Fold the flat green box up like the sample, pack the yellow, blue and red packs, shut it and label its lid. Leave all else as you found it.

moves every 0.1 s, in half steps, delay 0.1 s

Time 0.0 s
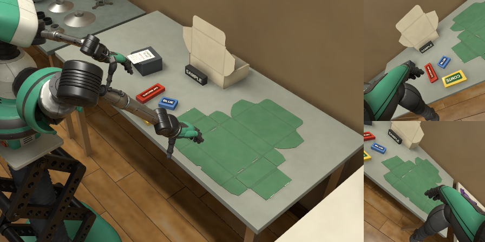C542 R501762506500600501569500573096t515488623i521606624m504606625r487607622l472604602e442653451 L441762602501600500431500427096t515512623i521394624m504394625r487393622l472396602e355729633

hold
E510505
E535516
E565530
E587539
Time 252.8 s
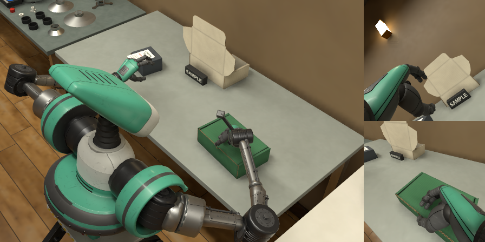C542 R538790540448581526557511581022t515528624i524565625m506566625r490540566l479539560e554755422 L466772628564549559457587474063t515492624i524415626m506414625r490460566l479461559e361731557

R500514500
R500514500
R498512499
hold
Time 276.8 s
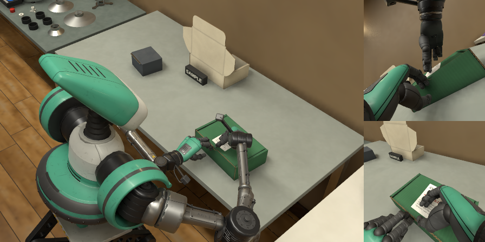C542 R539790539449582527558509581022t515528624i524565625m505564627r490540566l479539560e542756421 L526801539556567549449574456020t515471624i524436625m507435626r490460566l478461559e432778570

R505440489m500495496 L482466487m500499500
Rm501506500 L492488494m500501499
R498496499m501510503
R502500501m501507502
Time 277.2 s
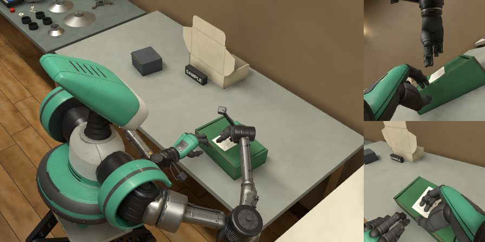C542 R540782537448582526557510581021t515528624i524565625m506562624r490540566l479539560e543753420 L523797537556567549449574456020t515471624i524436625m507435625r490460566l478461559e432777570

hold
hold
L498500496
L498498496
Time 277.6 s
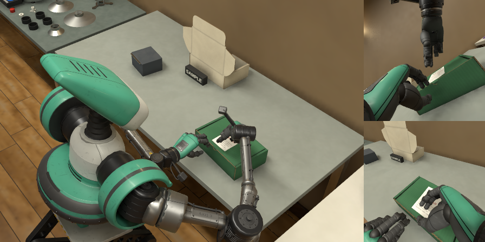C542 R540782537448582526557510581022t515528624i524565625m506565625r490540566l479539560e543753421 L523797537556567549449574456020t515471624i524436625m507435625r490460566l478461559e432777570

hold
L500500500
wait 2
R506490487t500494500i500507500m500507500 L494488513494502501500t500506500i500494500m500494500
R516478470t500488500i500512500m500512500 L491474528489504505500t500512500i500489500m500489500
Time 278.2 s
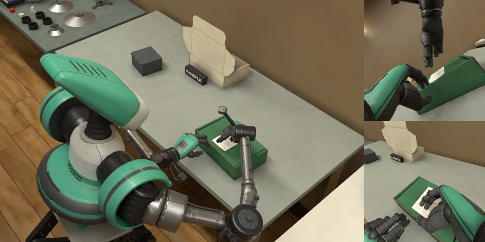C542 R540782537448581526557511581023t515528624i524565625m506565625r490540566l479539560e543753420 L523796537556567548449574456021t515471624i524435625m507435625r490460566l478461559e431777571

R526466452t500484500i500517500m500517500 L484460545483506507500t500516500i500484500m500484500
R535458439t500482500i500518500m500518500e498474447 L480450557477508508500t500518500i500483500m500482500e442446552
R541454426t500482500i500518500m500518500e493470439 L477442569473508511500t500518500i500482500m500482500e428432555
R544454419t500482500i500517500m500518500e488472436 L475440575472508512500t500518500i500482500m500482500e417424550
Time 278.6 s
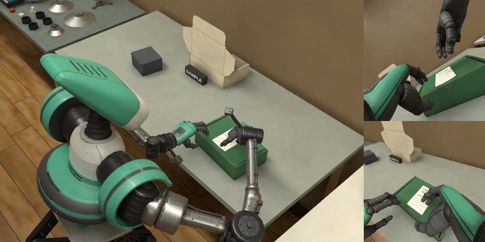C542 R546774526449582526557510581061t515509624i524585625m506585625r490540566l479539560e542748409 L520787547554577535443564449058t515489624i524417626m507416625r490460566l478461559e419766582

R545458414t500482499i500516500m500517500 L472446578472508512500t500518499i500483500m500482500e411422541
R546462413499500502500t500487499i500511499m500513500 L471452580474506513500t500515499m500486500e412422529
R544468416i500506499m500507500 L471460580474504513500i500493499
R540470425 L475468575476502513500
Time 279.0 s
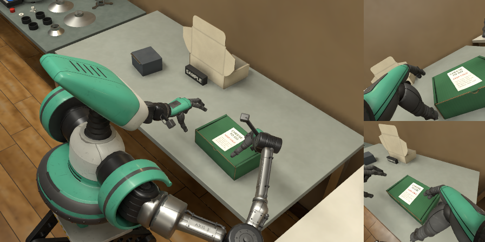C542 R556765507448582526558510581096t515489623i524604625m507605625r490540566l479539560e538743395 L513776563548587516434547441096t515511623i524397625m507396626r490460566l478461559e400749588

R529478440 L479478558482502509500i500498499
R522484457 L486484541485502507500
R513492477 L492490521
hold
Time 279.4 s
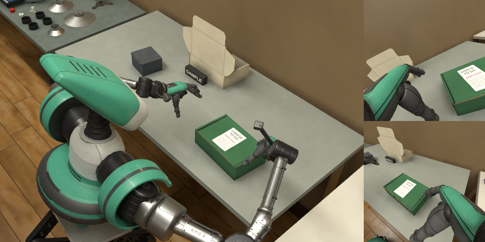C542 R562761495448582526557510581096t515488623i524606624m507606625r490540566l479539560e536741390 L509772574542591504431535436096t515512623i524398625m507394625r490460566l478461559e392742588

hold
L500502500
hold
L500500500
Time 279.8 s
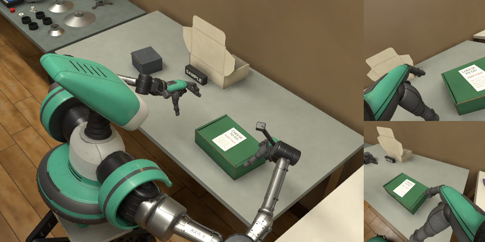C542 R562761495448582526557511581096t515488623i524606624m507606625r490540566l479539560e536741390 L509772575542591504431534436096t515512623i524399626m507394625r490460566l478461559e392742588

hold
hold
hold
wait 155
R493506510 L503502495496504502500
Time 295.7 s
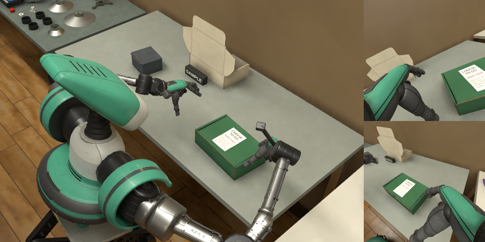C542 R562761495448582526557511581096t515488623i524606624m507606625r490540566l479539560e536741390 L509772575542591504431534436096t515512623i524396625m507394625r490460566l478461559e392742588

R486512520 L508504488489510505500
R481518528 L514506483485516507500
R476524535 L518506478480520508500
R472528541 L521508473476522510500
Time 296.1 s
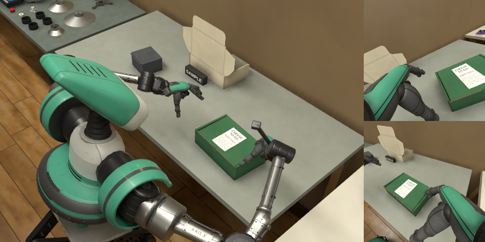C542 R558765501448582526557511581096t515488623i524606624m507606625r490540566l479539560e537743393 L512773571537592489423524441096t515512623i524396625m507394625r490460566l478461559e394743588

R468530546 L523508470475524512500
R466532549 L523510470473526511500
R463534550e509514526 L523510470473526511500
R463536550e509512528 L522510469473526511500
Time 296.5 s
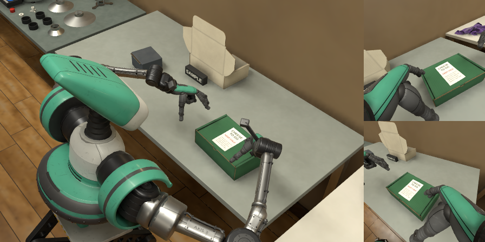C542 R551772511448581526557511581096t515488623i524606624m507606625r490540566l479539560e539746399 L516776563525591465412506454096t515512623i524396625m507394625r490460566l478461559e400745589

R466536549e508516530 L523512467474524509500
R468538546e507518532 L525518464476522510500
R469538542 L527524461479520510500
R474536538 L530532460485514507500e547518496
